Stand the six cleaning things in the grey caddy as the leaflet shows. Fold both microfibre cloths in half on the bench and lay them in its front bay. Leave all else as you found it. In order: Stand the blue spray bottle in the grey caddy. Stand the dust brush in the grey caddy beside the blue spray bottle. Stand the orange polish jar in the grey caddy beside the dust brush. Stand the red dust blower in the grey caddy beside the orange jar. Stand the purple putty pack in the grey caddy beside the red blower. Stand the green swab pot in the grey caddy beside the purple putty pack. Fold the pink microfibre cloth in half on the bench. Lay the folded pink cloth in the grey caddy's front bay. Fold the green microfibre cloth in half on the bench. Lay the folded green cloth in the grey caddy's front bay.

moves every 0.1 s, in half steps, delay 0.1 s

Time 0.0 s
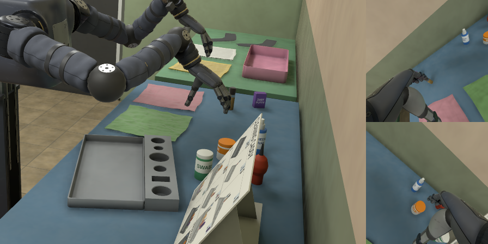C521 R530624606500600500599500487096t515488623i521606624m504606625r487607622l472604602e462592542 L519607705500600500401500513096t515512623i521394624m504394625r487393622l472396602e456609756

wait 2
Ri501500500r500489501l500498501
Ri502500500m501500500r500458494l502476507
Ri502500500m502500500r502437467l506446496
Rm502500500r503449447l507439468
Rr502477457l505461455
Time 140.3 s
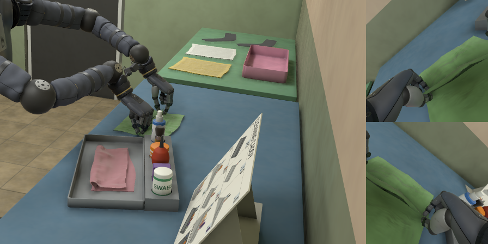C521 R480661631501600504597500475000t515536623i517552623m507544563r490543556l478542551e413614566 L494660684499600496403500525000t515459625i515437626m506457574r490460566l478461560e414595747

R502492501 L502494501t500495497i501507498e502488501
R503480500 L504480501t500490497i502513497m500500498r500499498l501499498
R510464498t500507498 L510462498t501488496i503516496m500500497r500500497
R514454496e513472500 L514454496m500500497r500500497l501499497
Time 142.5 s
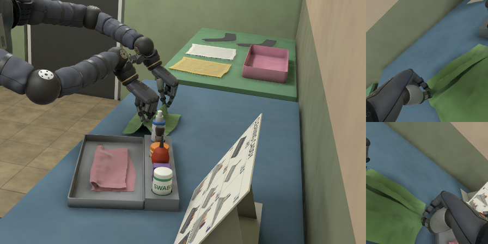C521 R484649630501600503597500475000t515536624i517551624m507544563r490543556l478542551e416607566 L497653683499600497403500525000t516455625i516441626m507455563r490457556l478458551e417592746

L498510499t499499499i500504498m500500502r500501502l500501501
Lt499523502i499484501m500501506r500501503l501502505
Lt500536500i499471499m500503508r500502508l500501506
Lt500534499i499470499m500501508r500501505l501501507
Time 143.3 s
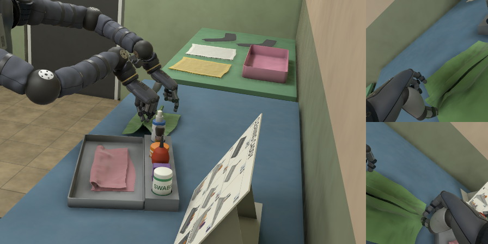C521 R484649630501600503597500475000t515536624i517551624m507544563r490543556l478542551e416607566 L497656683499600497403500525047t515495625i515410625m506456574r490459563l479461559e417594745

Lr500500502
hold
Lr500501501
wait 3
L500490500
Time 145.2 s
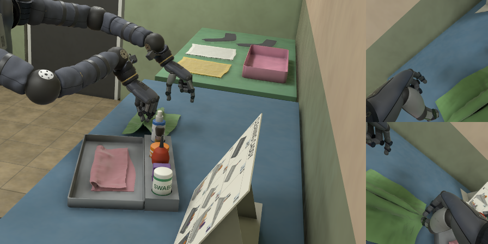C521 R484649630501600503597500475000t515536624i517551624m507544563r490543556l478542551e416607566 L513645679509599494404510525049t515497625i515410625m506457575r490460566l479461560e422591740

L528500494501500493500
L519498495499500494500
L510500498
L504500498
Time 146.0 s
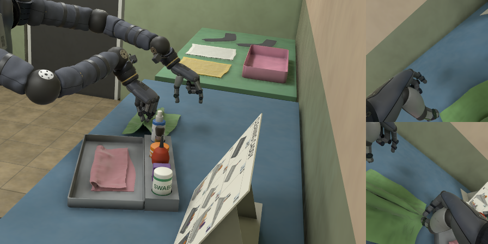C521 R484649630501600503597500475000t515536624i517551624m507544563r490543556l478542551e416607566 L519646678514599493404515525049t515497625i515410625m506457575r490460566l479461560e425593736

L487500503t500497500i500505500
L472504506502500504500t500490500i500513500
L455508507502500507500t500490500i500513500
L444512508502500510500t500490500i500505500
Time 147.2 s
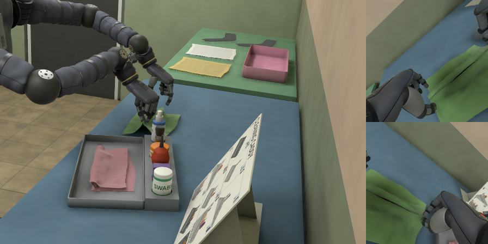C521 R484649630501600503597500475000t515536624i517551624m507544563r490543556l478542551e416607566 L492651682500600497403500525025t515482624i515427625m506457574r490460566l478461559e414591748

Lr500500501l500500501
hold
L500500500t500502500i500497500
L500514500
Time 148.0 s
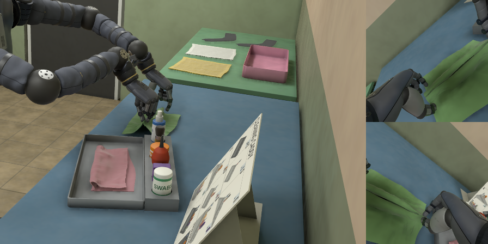C521 R484649630501600503597500475000t515536624i517551624m507544563r490543556l478542551e416607566 L492657682499600497403500525030t515484624i515422625m507457574r490460566l478461560e414593748

L500522500
L500510500
hold
hold
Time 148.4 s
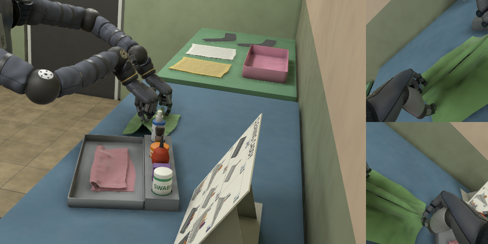C521 R483649630501600503597500475000t515536624i517551624m507544563r490543556l478542551e416607566 L492661682500600497403500525031t515485624i515422625m507457574r490460566l478461560e414595747

hold
L499502502t500495500i500504500
L499500502i500505500
Lt500495500
L500500500t500495500i500505500
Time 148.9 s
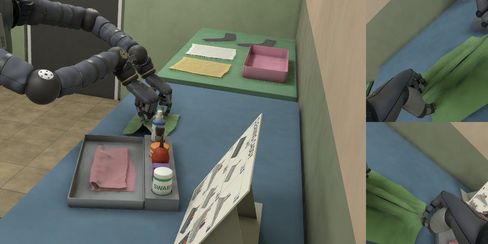C521 R484649630501600503597500475000t515536624i517551624m507544563r490543556l478542551e416607566 L492661682499600497403500525027t515482625i515425625m507457574r490460566l478461560e414595747

Lt500495500i500504500
Lt500495500i500504500
Lt500495500i500504500
Lt500494500i500504500
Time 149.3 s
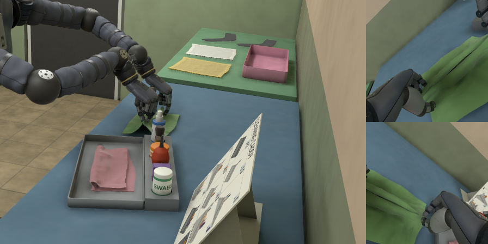C521 R484649630501600503597500475000t515536624i517551624m507544563r490543556l478542551e416607566 L492661682499600497403500525021t515478625i515429625m507457574r490460566l478461560e414595747

Lt500494499i500504500
Lt500493499i500505500
Lt500494500i500505500
L500500500t500496500i500505500
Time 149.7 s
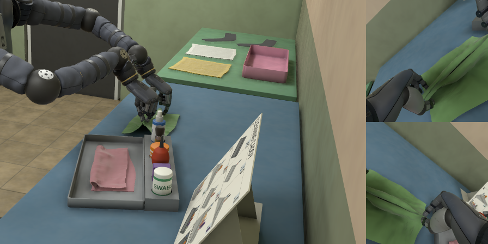C521 R484649630501600503597500475000t515536624i517551624m507544563r490543556l478542551e416607566 L492661682499600497403500525012t515472624i515434626m507457574r490460566l478461560e414595747

Lt500496500i500506500
Lt500495500i501506500
Li501506500
Lt500495500i501507500
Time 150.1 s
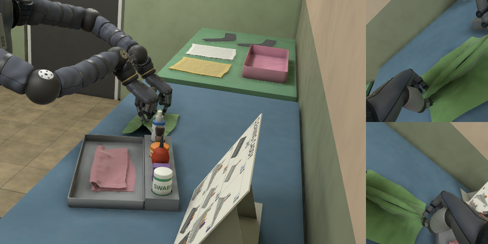C521 R484649630501600503597500475000t515536624i517551624m507544563r490543556l478542551e416607566 L492661682499600497403500525005t515467625i516439626m507457574r490460566l478461560e414595747

Lt500495500i501507500
Lt500494500i501508499
Lt499494500i501510498
Lt499493499i500506498
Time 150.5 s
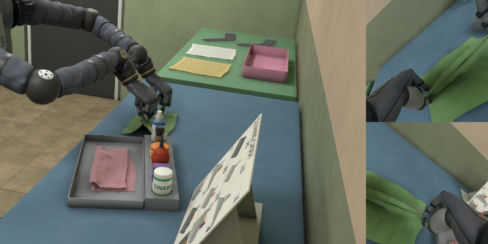C521 R484649630501600503597500475000t515536624i517551624m507544563r490543556l478542551e416607566 L492660682500600497403500525000t516464625i516444627m507457574r490460566l478461560e414595747

Lt499491499
Lt500492498i502509498r500500499l501500499
Lt500489496i502514496m500500497r500500497l501500498
Lt500486494i503518494l501500497
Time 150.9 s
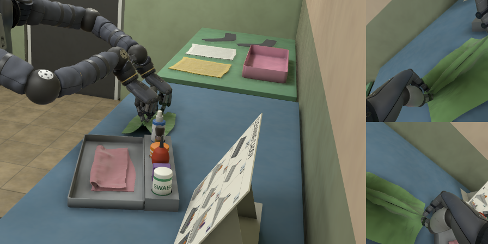C521 R483649630501600503597500475000t515536624i517551624m507544563r490543556l478542551e416607566 L492660682500600497403500525000t516461626i516444627m507457574r490460566l479461559e414595747

Lm500500497r500500497
Lm500500497r500500497l501500497
Lt501484495m500500497r500500497
Lm500500497r500500497l500500498
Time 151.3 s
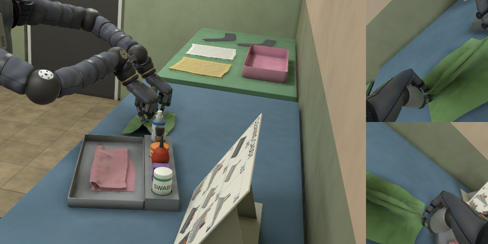C521 R484649630501600503597500475000t515536624i517551624m507544563r490543556l478542551e416607566 L493660682500600497403500525000t516462625i516445626m507457570r490460562l479461556e414595747

Lm500500497r500500497l500500498
Lm500500497l500500498
L499502502m500500497r500499497l500499498
L499492502m500500497l500499498
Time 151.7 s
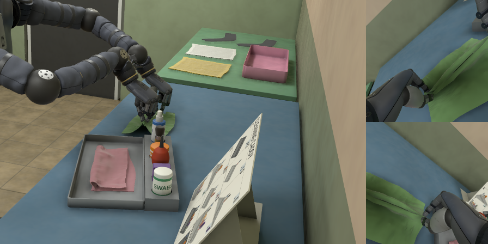C521 R484649630501600503597500475000t515536624i517551624m507544563r490543556l478542551e416607566 L492660682500600497403500525000t516462625i516445626m507456566r490460559l479461553e414595747

L502480501m500499498
L512466502m500499498r500499499l500499499
L519456502499500502500m500499499
L520460501r499498499l500499499
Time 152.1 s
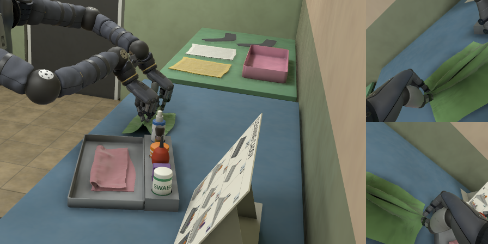C521 R484649630501600503597500475000t515536624i517551624m507544563r490543556l478542551e416607566 L494655683499600497403500525000t516461625i516445626m507456563r490459557l478459551e415594747

L518470500
L513482500
L507488501498500499500r500499500
L504492501
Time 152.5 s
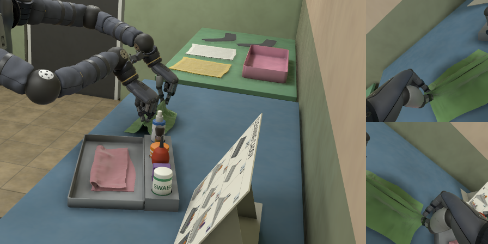C521 R484649630501600503597500475000t515536624i517551624m507544563r490543556l478542551e416607566 L497650683498600496403499525000t516461625i516445626m507455563r490458556l478458551e416592746

hold
hold
hold
R500506500
R499516502
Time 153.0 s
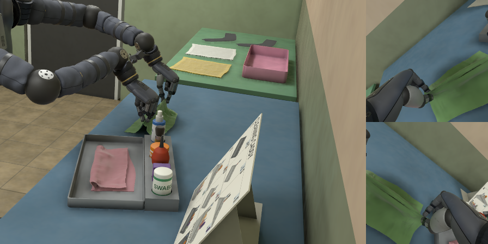C521 R484649630501600503597500475000t515536624i517551624m507544563r490543556l478542551e416607566 L498649683499600496403500525000t516461625i516445626m507455563r490457556l478458551e416592746

R498524506
R496528507
R498524506
R497518503
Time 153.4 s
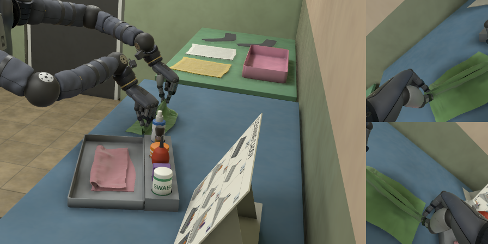C521 R483654631501600503597500475000t515536624i517551624m507544563r490543556l478542551e415609567 L498649683499600496403500525000t516461625i516445626m507455563r490457556l478458551e416592746

R499510502t500503499i500500499m500500502r500499502l500499501
Rt500490500i499515501m500500504r500498507l500499503
Rt500481501i498524501m500500507r500498506l501497506
Rt500481501i498523501m500499505l501498507
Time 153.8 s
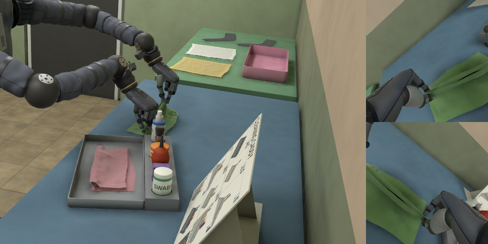C521 R483656632501600503597500475004t515533623i516559625m507544566r490541560l478540553e415610568 L498649683499600496403500525000t516461625i516445626m507455563r490457556l478458551e416592746

Rm500500503r500500502
Rt500495500i500505500m499500505r500500502
Rr500500502
Rr500500502
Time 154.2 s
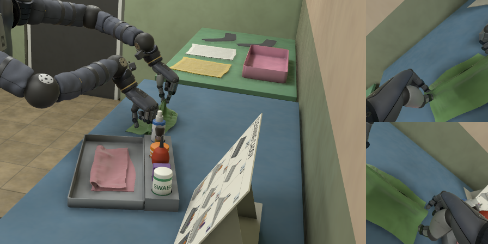C521 R483656632501600503597500475028t515517624i515577625m506544573r490541563l479539559e415610568 L498649683499600496403500525000t516461625i516445626m507455563r490457556l478458551e416592746

Rm500500501r500500502
hold
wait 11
R500488500t500492500i500508500
R504476501t500487500i500513500
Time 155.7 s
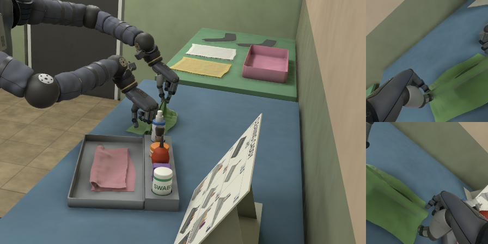C521 R483656632501600503597500475030t515516624i515578625m506544574r490541566l479539559e415610568 L498649683499600496403500525000t516461625i516445626m507455563r490457556l478458551e416592746

R521472499501496496500
R540478499502492491500
R552486499505490488500
R560496500506490487500
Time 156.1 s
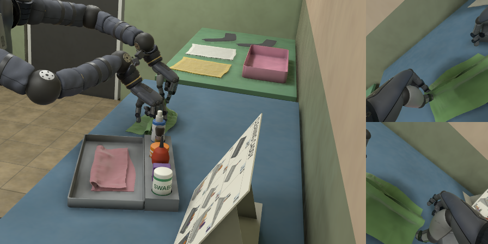C521 R489651632505600504598496478048t515504624i515590625m506544574r490541566l479539559e416608568 L498649683499600496403500525000t516461625i516445626m507455563r490457556l478458551e416592746

R561502501505490484500e504492508
R558502501505490484500 Le504492498
R548500498505492488500
R534500497504494493500e503490505
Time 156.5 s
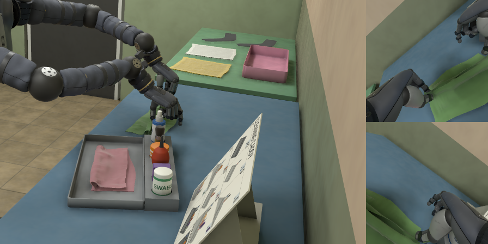C521 R502651632514599508598487485049t515503624i515590625m506544574r490541566l479539559e416606571 L498649683499600496403500525000t516461625i516445626m507455563r490457556l478458551e416591746

R517500501502496494500e504490501
R504500501
hold
hold
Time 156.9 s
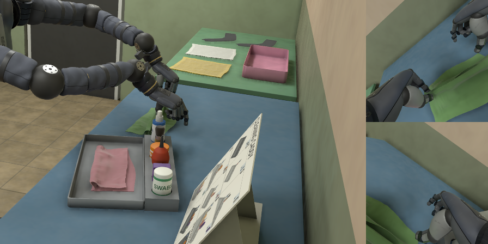C521 R506651632517598510598484487049t515503624i515590625m506544574r490541566l479539559e417605571 L498649683499600496403500525000t516461625i516445626m507455563r490457556l478458551e416591746

hold
R500514500t500498500i500502500e502496501
R500526500e502494501
R500532500e499502504
R499534502
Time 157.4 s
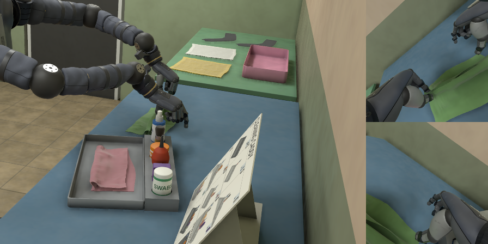C521 R506654632517598510598484487051t515502624i515592625m506544574r490541566l479539559e417604571 L498649683499600496403500525000t516461625i516445626m507455563r490457556l478458551e416591746

R497530500
R498520499
hold
hold
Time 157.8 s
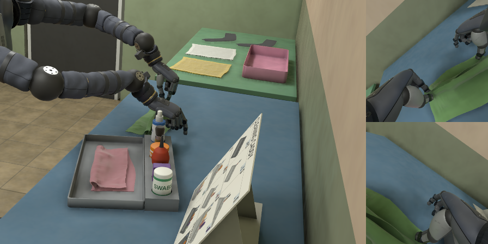C521 R506659632517598510598484487052t515501624i515592625m506544574r490541566l479539559e417606572 L498649683499600496403500525000t516461625i516445626m507455563r490457556l478458551e416590746

R501506498
hold
R501506498
R511504496
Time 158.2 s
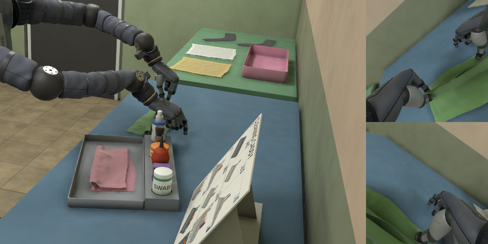C521 R506659632517598510598485487051t515501624i515592625m506544574r490541566l479539559e417606573 L497649683499600496403500525000t516461625i516445626m507455563r490457556l478458551e416590746

R524502493
R534502489t500502500
R540502489t499504501
R541502487t499505501
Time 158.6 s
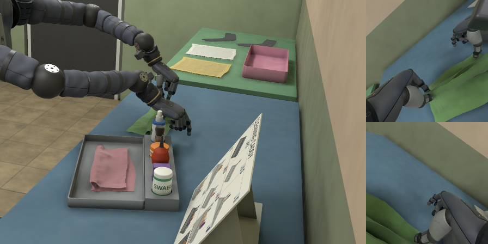C521 R510659631517598510598485487055t515498624i515592625m506544574r490541566l479539559e417606576 L497649683499600496403500525000t516461625i516445626m507455563r490457556l478458551e416591746

R543502489t499506501
R544502487t499508501
R543498489t499508500
R530484491
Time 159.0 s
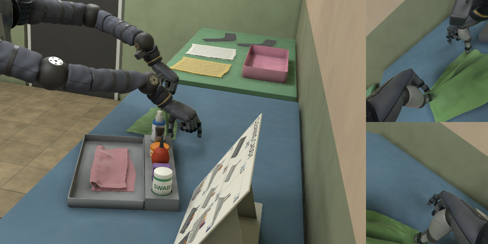C521 R519659629516598510598485487054t515499624i515592625m506544574r490541566l479539559e418602587 L497649683499600496403500525000t516461625i516445626m507455563r490457556l478458551e416590746

R513468497t499505500
R493462499500502500500t500498500
R473468501500504503500t500496500
R456476503501504506500t501504500i500495500e510494425
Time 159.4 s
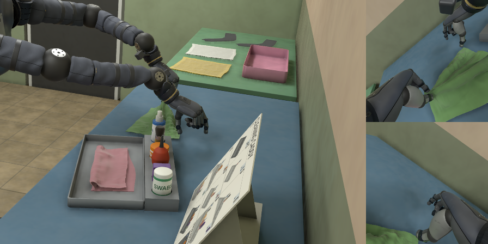C521 R522654628516598510598485487047t514506625i515592625m506544574r490541566l479539559e418599590 L498649683499600496403500525000t516461625i516445626m507455563r490457556l478458551e416590746

R436488509502506510500t500504500e505490424
R421498511503508513500i500495500e500494430
R416500511503510513500t500500499i500499500
R419500511501510511500t500505500i500495500m500500499r500500499
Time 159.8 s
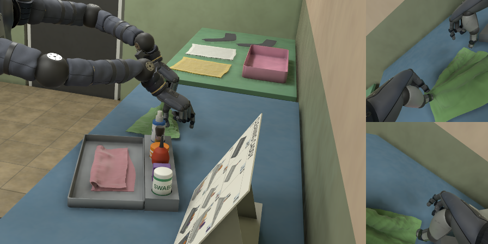C521 R509651629512599510598490482043t515508625i515587625m506544574r490541566l479539559e419598574 L498649683499600496403500525000t516461625i516445626m507455563r490457556l478458551e416590746

R427500510501508511500t500501500i500499500m500499500r500500501
R440500507502506510500t500505500i500494500m500500499r500500499
R458498507502504507500t500499500i499500500m500500501r500500501
R473498504501502506500i500501500
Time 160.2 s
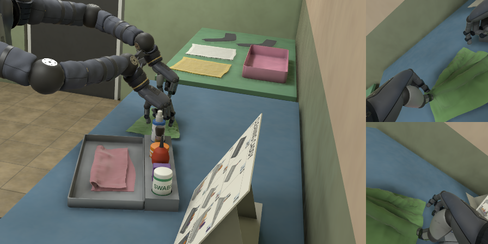C521 R493651631506599511597497476038t515510624i515584625m506543574r490541566l479539559e418600566 L498649683499600496403500525000t516461625i516445626m507455563r490457556l478458551e416591746

R485500503i500502500
R492500501
R496500502
R497500500
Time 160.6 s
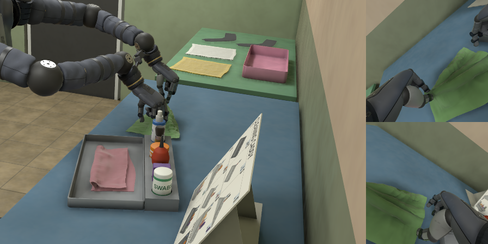C521 R489651632503599511597500475040t515509624i515584625m506544575r490541566l479539559e418600565 L498649683499600496403500525000t516461625i516445626m507455563r490457556l478458551e416591746

hold
hold
R502508504501496498500t500498500i500502500
R505516509500492497500e501502506
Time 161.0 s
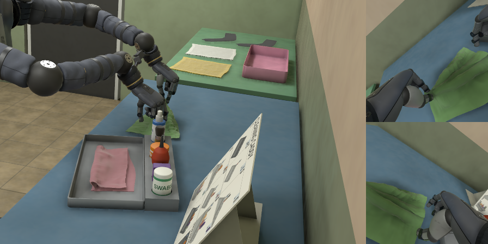C521 R489651632503599511597500475040t515509624i515584625m506544575r490541566l479539559e418600565 L498649683499600496403500525000t516461625i516445626m507455563r490457556l478458551e416591746

R507526511498488493500e499506504
R507532514499488492500
R504534508499492494500
R502528504
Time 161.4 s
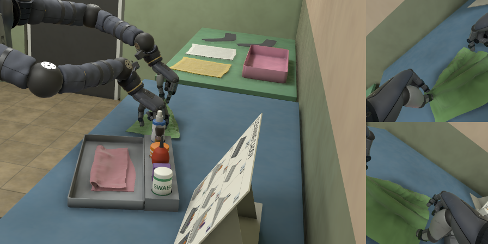C521 R490656634506599511598496482042t515507624i515586625m506544575r490541566l479539559e417602566 L498649683499600496403500525000t516461625i516445626m507455563r490457556l478458551e416590746

R500522500
R499516502
hold
R498506499
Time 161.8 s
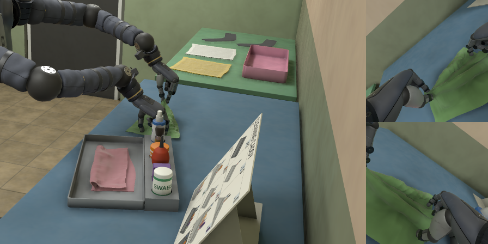C521 R490660635507599511599494484043t515507624i515586625m506544575r490541566l479539559e417605567 L498649683499600496403500525000t516461625i516445626m507455563r490457556l478458551e416590746

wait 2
R501504498t500505500i500495500
hold
R504502498i500495500
R505502497i500495500
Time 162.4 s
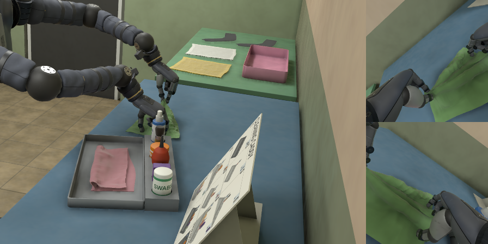C521 R490660635507599511599495484040t514508624i515582625m506544575r490541566l479539559e417605567 L497649683499600496403500525000t516461625i516445626m507455563r490457556l478458551e416590746

R505502497i500495500
R505502497t501500500i500495500
R505502497i500495500
R507502498t500501500i500495500
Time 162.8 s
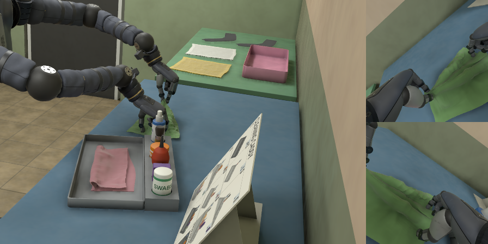C521 R491660635507599511599495484038t515508624i515577626m506544575r490541566l479539559e417605567 L497649683499600496403500525000t516461625i516445626m507455563r490457556l478458551e416590746

Ri500495500
R504502498t500502500i500494500
R505502497i500494500
Ri500494500
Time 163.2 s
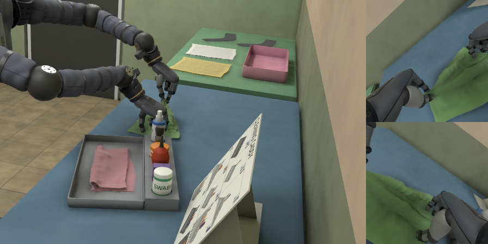C521 R492661635507599511599495484037t515505624i515571626m506544575r490541566l479539559e417605567 L497649683499600496403500525000t516461625i516445626m507455563r490457556l478458551e416590746

R505502497i500494500
Ri500494500
R507502498i500494500
Ri501494500
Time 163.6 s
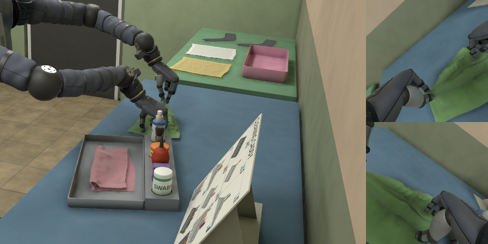C521 R492661634507599511599495484035t515504624i515564626m506544575r490541566l479539559e417605568 L497649683499600496403500525000t516461625i516445626m507455563r490457556l478458551e416590746

R505502497i501494500
R505502497i501494500
Ri500494500
R506502499i501494499
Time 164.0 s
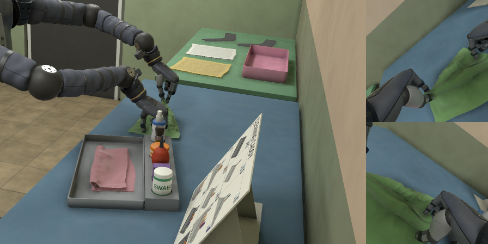C521 R493661634507599511599495484032t515504624i516557626m506544575r490541566l479539559e417605568 L497649683499600496403500525000t516461625i516445626m507455563r490457556l478458551e416590746

R507502498i501493498
Rt500505500i500497499
Rt500509501i500496499m500500499r500500499
Rt500514500i501493497m500500497r500500497l500501498
